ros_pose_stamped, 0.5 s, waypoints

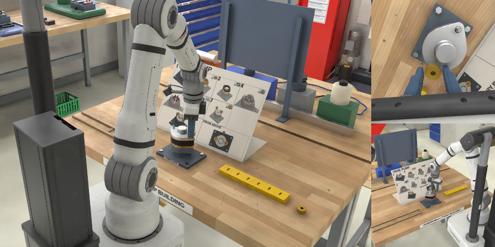R 443 164 968, 1 1 -100, 76 65 1, 34. Base. Camera -474 -720 1675, 63 62 -47, 72 -70 3
pose: {position: {x: 0.4432, y: 0.1636, z: 0.9680}, orientation: {x: 0.421, y: 0.907, z: 0.004, w: 0.001}}
gripper: {position: 0.0343}
base: {forward: 0.0000, left: 0.0000, turn_left: 0.000}

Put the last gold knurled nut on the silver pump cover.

pose: {position: {x: 0.4442, y: 0.1526, z: 1.0027}, orientation: {x: 0.423, y: 0.906, z: 0.001, w: 0.001}}
gripper: {position: 0.0461}
base: {forward: 0.0001, left: 0.0000, turn_left: 0.000}
